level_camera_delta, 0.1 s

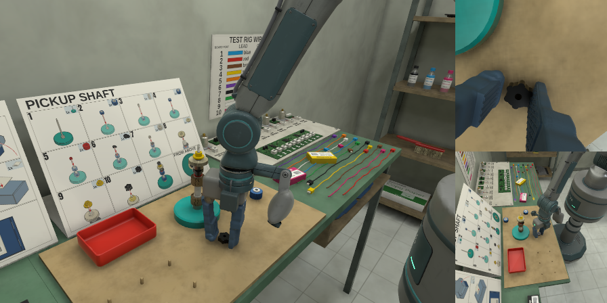R 32 427 503, -1 100 0, 96 1 -29, 29. Base. Camera 1248, 3 41 91, 100 -6 0

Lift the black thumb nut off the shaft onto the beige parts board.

R501494499500500500510 B500500500
